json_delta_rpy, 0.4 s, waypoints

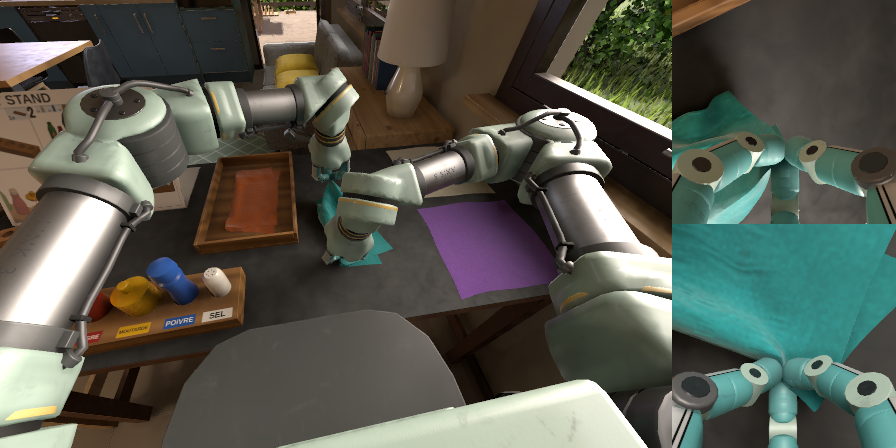R 411 -78 29, 31 10 -95, -95 0 -31, 2, tips 0 -10 147, 8 3 146, -8 4 146. L 616 -87 89, 37 -3 -93, 93 8 37, 2, tips 0 9 145, 8 -3 146, -8 -4 146. Base. Head -10 48. Camera 104 -15 478, 65 -12 -75, -17 -98 0

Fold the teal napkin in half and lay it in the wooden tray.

{"right": {"grip": 0.00, "thumb": {"thumb_x": 0.0, "thumb_y": 0.8, "thumb_z": -0.3}, "index": {"index_x": -3.7, "index_y": -0.7, "index_z": -1.6}, "middle": {"middle_x": 3.9, "middle_y": -1.8, "middle_z": -1.8}}, "left": {"position": {"x": -4.2, "y": 26.3, "z": 9.7}, "rotation": {"roll": -1.7, "pitch": 1.2, "yaw": -1.6}, "grip": 0.00, "thumb": {"thumb_x": 0.0, "thumb_y": -1.3, "thumb_z": -0.6}, "index": {"index_x": -3.9, "index_y": 1.0, "index_z": -1.6}, "middle": {"middle_x": 4.2, "middle_y": 1.6, "middle_z": -1.9}}, "base": {"forward": 0.0, "left": 0.1, "turn_left": 0.0}, "head": {"pan": -0.1, "tilt": 0.0}}
